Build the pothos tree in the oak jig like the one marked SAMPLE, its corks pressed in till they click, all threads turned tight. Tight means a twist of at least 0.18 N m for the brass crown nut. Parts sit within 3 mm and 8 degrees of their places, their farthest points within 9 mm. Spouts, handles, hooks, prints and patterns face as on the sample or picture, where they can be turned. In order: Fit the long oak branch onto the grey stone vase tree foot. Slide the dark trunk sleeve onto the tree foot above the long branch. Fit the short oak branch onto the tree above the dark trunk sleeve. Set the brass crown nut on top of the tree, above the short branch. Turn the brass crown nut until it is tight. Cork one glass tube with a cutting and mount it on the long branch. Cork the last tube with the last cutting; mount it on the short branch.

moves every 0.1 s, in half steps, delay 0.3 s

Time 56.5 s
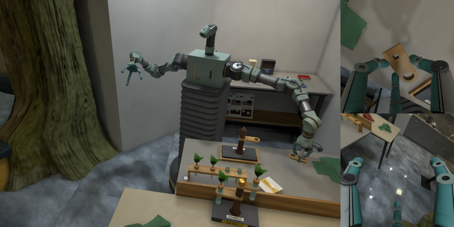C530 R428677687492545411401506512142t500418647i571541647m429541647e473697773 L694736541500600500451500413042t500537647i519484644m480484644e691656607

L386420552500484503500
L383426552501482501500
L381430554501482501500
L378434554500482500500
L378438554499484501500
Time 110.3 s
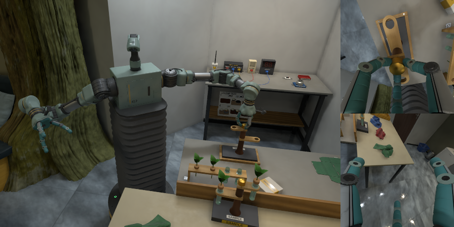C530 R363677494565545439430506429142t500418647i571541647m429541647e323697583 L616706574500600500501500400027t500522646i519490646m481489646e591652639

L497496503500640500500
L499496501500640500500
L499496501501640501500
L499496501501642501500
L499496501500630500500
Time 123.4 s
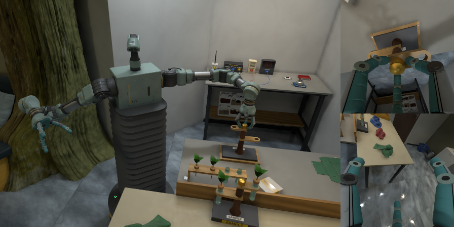C530 R363677494565545439430506429142t500418647i571541647m429541647e323697582 L616706574500600500402500479042t500529647i525486647m475486647e591650639

L497496503499364499500
L499496504500364500500
L500496503500364500500
L499498501500362500500
L499498501499362499500
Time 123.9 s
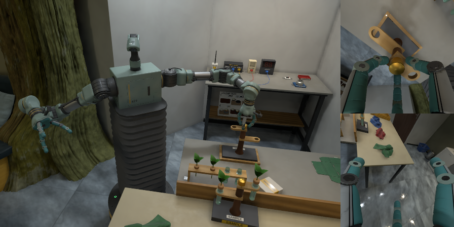C530 R363677494565545439430506429142t500418647i571541647m429541647e323697583 L616706574500600500462500408042t500529647i525486647m475486647e591650639

L499498501499362499500
L499498501500362500500
L499498501500362500500
L499498501500362500500e503502494
L499498501501362499500
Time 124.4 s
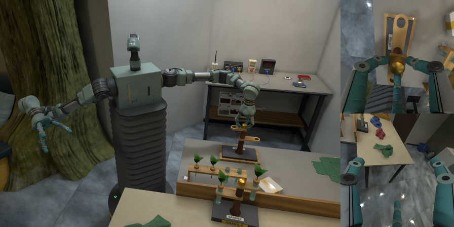C530 R363677494565545439430506429142t500418647i571541647m429541647e323697583 L616706574500600500554500416042t500529647i525486647m475486647e591652639

L499498501501364499500
L499496501500364500500
L499496501499364499500
L500498503499362499500
L499498501500362500500
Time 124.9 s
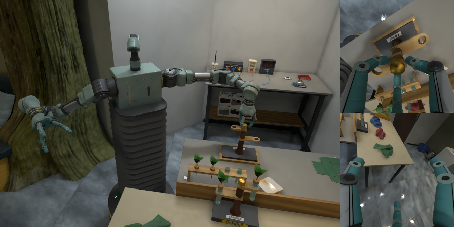C530 R363677494565545439430506429142t500418647i571541647m429541647e323697582 L616706574500600501600500497042t500529647i525486647m475486647e591653639

L499498501500362500500
L499498501500362500500
L499496501500362500500
L497498503500362500500
L499496501500362500500
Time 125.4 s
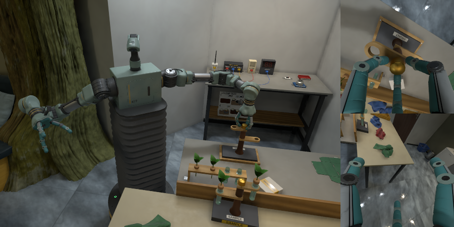C530 R363677494565545439430506429142t500418647i571541647m429541647e323697582 L616706574500600500560500580042t500529647i525486647m475486647e591654639

L500498503499364499500e501504496
L500498503499370499500
L500498503500380497500
L497496503500412500500
L499496501500450500500
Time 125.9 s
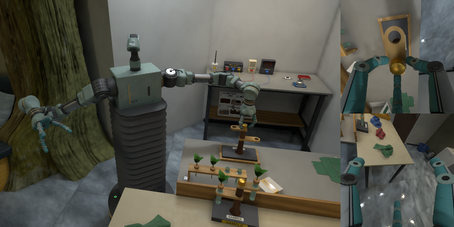C530 R363677494565545439430506429142t500418647i571541647m429541647e323697582 L616706574500600500478500598042t500529647i525486647m475486647e591656638

hold
Lt500498500i497502500m502501500
Lt500495500i495503500m504502500
Li495503500
Lt500495500i495503500m504502500
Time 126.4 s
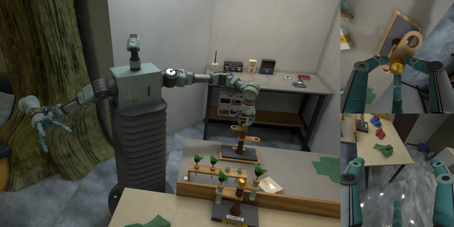C530 R363677494565545439430506429142t500418647i571541647m429541647e323697582 L616706574500600500422500563042t500529647i525486647m475486647e591657638

Lt500495500i495503500m504502500
Lt500499500i499500499m504502500
Lt500497499i495503498m503502499
Lt500488495i484509492m514508493
Lt500482492i477514487m521512488
hold
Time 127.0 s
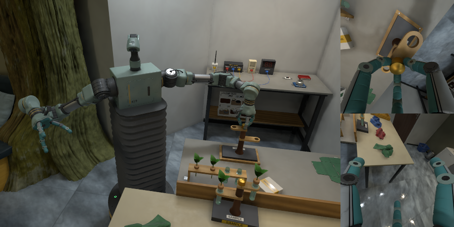C530 R363677494565545439430506429142t500418647i571541647m429541647e323697582 L616705574500600500422500563031t500524647i520488647m479488647e591657638

L499498501500502500500
L499498501500528500500
L499498501500562500500
L499498501500600500500
L497498503500622500500
L497498503500636500500
L499498501500640500500
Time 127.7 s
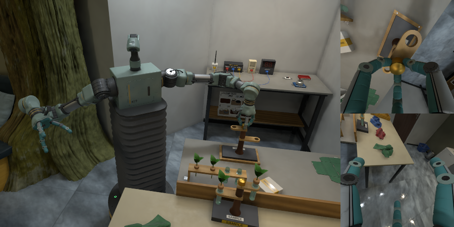C530 R363677494565545439430506429142t500418647i571541647m429541647e323697582 L616706574500600500430500572028t500522646i518489647m480490646e591657638

L499498501501640501500m520510489
L499498501501640501500
L499498501500640500500
L499498501499642501500i480514488
L499498501499642501500m520509490
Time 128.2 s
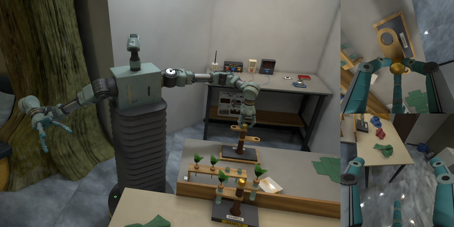C530 R363677494565545439430506429142t500418647i571541647m429541647e323697582 L616706574500600500504500600028t500522646i518489647m480490646e591655639

L499498501500642500500
L499498501500640500500t500481491i477515486m523511488
L499498501500640500500
L499498501501640501500t500483492i478514487m521510489
L499498501500642500500t500480490i475515484m523512486
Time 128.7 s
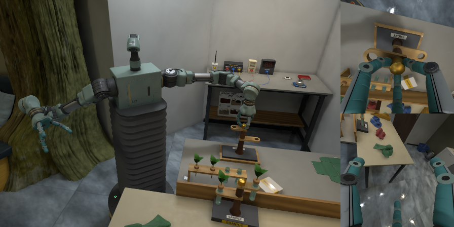C530 R363677494565545439430506429142t500418647i571541647m429541647e323697582 L616706574500600500590500543028t500522646i519489647m481489646e591654639

L499498501500642500500t500478489i472517482m526513484
L497498503500642500500
L497498503500640500500t500484493i479513488m519510490
L497498503500640500500t500483492i478514487m521510489
L497498503501640501500
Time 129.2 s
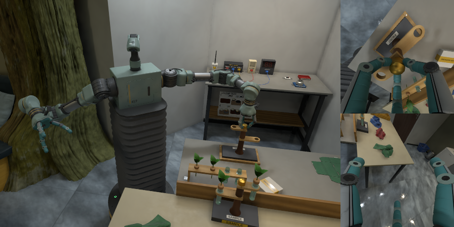C530 R363677494565545439430506429142t500418647i571541647m429541647e323697582 L616706574500600500586500449027t500522646i519489647m481489646e591653639

L499498501501642501500t500480490i475516484m523512486
L499498501501642501500t500478488i472517481m526513484
L499498501500642500500t500477488i471518480m527514483
L497498503499640501500
L497498503499640501500
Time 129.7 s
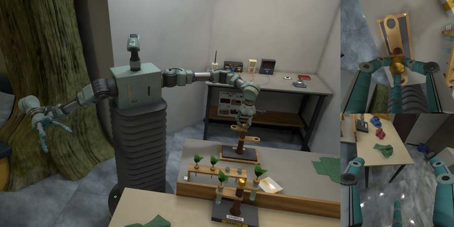C530 R363677494565545439430506429142t500418647i571541647m429541647e323697582 L616706574500600501505501400027t500522646i519490647m481489646e591651639

Re500498497 L497498503500640500500e500488500
L499498501500642500500
L499498501500642500500
L499498501500640500500t500480490i474516483m524513485
L499498501500634500500t500478488i471518480m527515483
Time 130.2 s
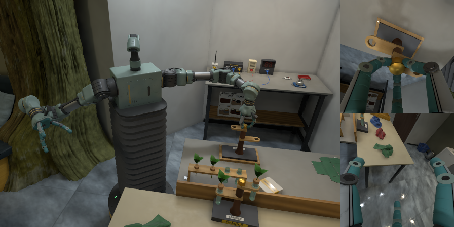C530 R363677494565545439430506429142t500418647i571541647m429541647e323697582 L616706574500600500426500433027t500521646i519489647m481489646e591650639

L499498501500622500500
L499498501500590500500t500480490i474517483m525513486
Lt500478489i471518481m527514483
L499498501500520500500t500482492i476515485m522512488
Lt500485493i479514487m519510490
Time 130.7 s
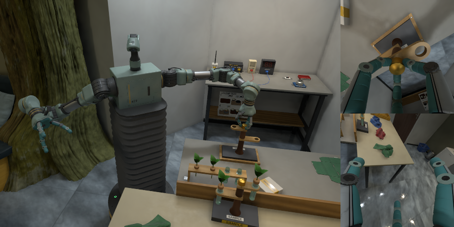C530 R363677494565545439430506429142t500418647i571541647m429541647e323697582 L616706574500600500405500532027t500521646i519489647m481489646e591649639

hold
hold
hold
Lt500485494i480512489m518509491
Lt500494498i491505496m508504497
